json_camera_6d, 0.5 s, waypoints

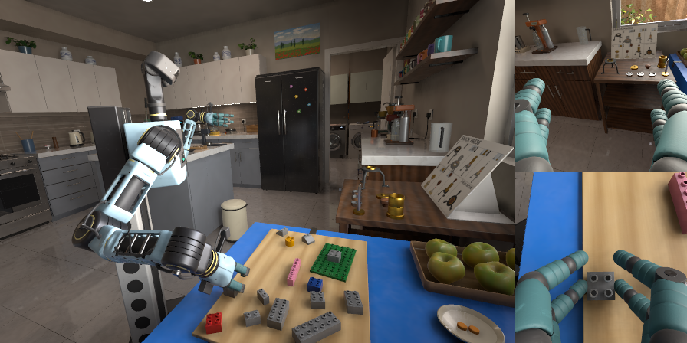R -62 273 604, 33 58 74, 90 4 -43, 25, tips 19 -21 131, 19 20 131, -19 22 132, -19 -23 131. L -168 -297 1391, 98 15 -10, -15 36 -92, 112, tips 19 66 131, 19 -66 131, -19 -66 131, -19 66 131. Base. Camera 439, -6 -97 -23
{"right": {"position": [-0.062, 0.273, 0.604], "rotation": [0.280, -0.813, 0.510, 0.902, 0.040, -0.431], "gripper": 0.025, "thumb": [0.019, -0.021, 0.131], "index": [0.019, 0.020, 0.131], "middle": [-0.019, 0.022, 0.132], "ring": [-0.019, -0.023, 0.131]}, "left": {"position": [-0.168, -0.297, 1.391], "rotation": [0.105, -0.919, -0.381, -0.153, 0.363, -0.919], "gripper": 0.112, "thumb": [0.019, 0.066, 0.131], "index": [0.019, -0.066, 0.131], "middle": [-0.019, -0.066, 0.131], "ring": [-0.019, 0.066, 0.131]}, "base": [0.000, 0.000, 0.000]}

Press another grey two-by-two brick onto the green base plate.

{"right": {"position": [-0.007, 0.233, 0.607], "rotation": [0.280, -0.814, 0.509, 0.902, 0.041, -0.431], "gripper": 0.000, "thumb": [0.019, -0.005, 0.126], "index": [0.019, -0.003, 0.122], "middle": [-0.019, -0.003, 0.121], "ring": [-0.019, 0.002, 0.122]}, "left": {"position": [-0.167, -0.297, 1.391], "rotation": [0.105, -0.919, -0.381, -0.153, 0.364, -0.919], "gripper": 0.112, "thumb": [0.019, 0.066, 0.131], "index": [0.019, -0.066, 0.131], "middle": [-0.019, -0.066, 0.131], "ring": [-0.019, 0.066, 0.131]}, "base": [0.000, 0.000, 0.001]}
